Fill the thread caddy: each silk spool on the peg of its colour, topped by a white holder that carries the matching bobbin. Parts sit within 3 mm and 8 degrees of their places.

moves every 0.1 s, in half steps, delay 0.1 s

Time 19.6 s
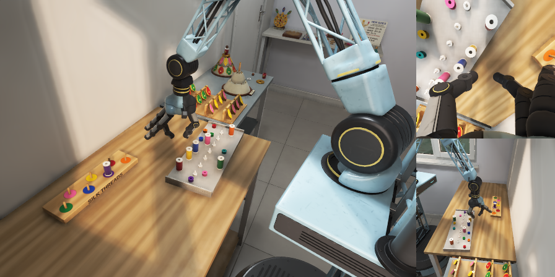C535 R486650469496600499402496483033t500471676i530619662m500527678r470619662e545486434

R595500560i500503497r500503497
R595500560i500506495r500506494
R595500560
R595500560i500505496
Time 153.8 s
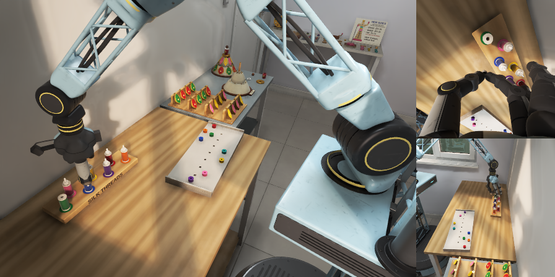C535 R412644393498600506454493588000t500485675i530595676m500509678r470596676e502502374

R427512466501508502500
R448514477501506502500
R467514486499504502500
R486510495
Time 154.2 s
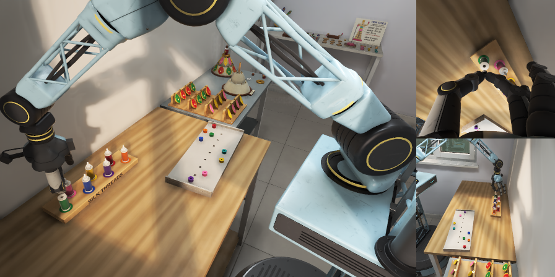C535 R400647388498600506458493590000t500485675i530595676m500509678r470596676e495511370

hold
hold
hold
R500500500
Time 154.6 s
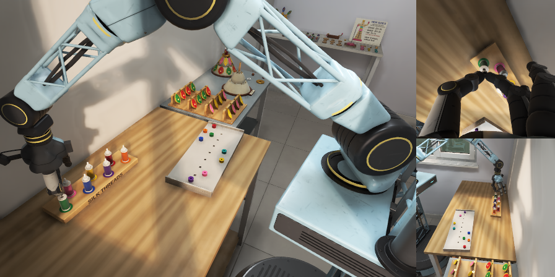C535 R400647388497600506458493591000t500485675i530595676m500509678r470596676e495511371

R499504498504500501500
R501508498509500502500
R501510498507500502500
R501510502
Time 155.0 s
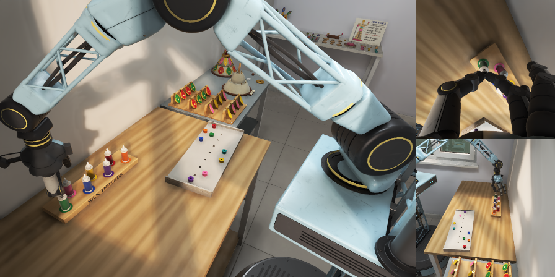C535 R400649387496599510458489590000t500485675i530595676m500509678r470596676e495512367

R501512502
R502512499
R501512498
R500510500
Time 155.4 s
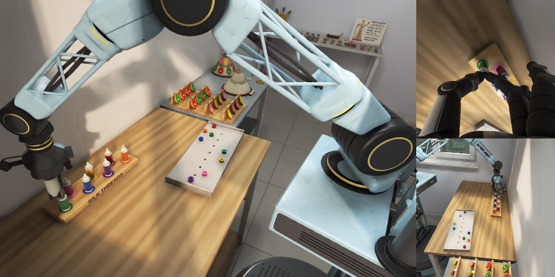C535 R400651387496599510458489590000t500485675i530595676m500509678r470596676e494513367

R500506500
R500502500
hold
hold
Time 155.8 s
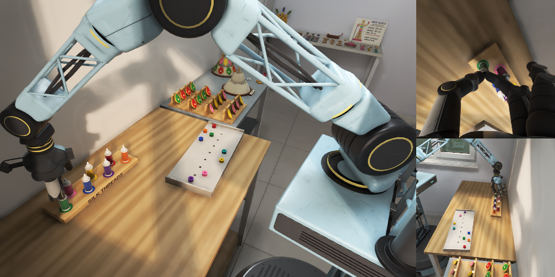C535 R400652387496599510458489590000t500486675i530595676m500509678r470596676e494513367

hold
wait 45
Rt500509496i500499500m500488495r500499500
hold
hold
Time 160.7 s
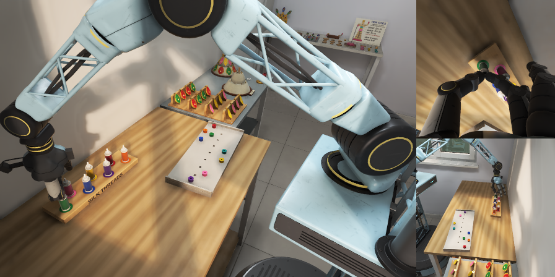C535 R400652387496599510458489590000t500486675i530594676m500509678r470595676e494513367

Rt500507497m500490496
Rt500503499m500496498
Rt500499500m500500499
Rm500501500
Rt500499500
Rt500499500
